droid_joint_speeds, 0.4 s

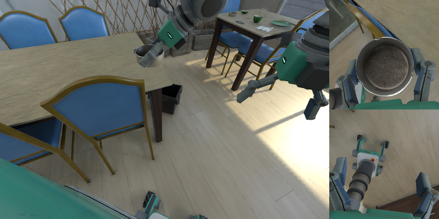R joints 158 6 34 114 -22 -52 44, 396 -120 1012, 0 0 -100, 0 -100 0, 116. L joints 139 -1 32 89 -51 -93 -32, 489 236 1029, -13 69 -71, 98 18 0, 92. Torso joints 238. Base. Camera 115 30 1240, 62 24 -75, 37 -93 0

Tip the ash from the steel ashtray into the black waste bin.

[0.00, 0.00, 0.00, 0.00, 0.00, 0.00, 0.00, 0.00, 0.00, 0.00, 0.00, 0.00, 0.00, 0.00, 0.00, 0.29, 0.000, 0.172, 0.003, -0.074]
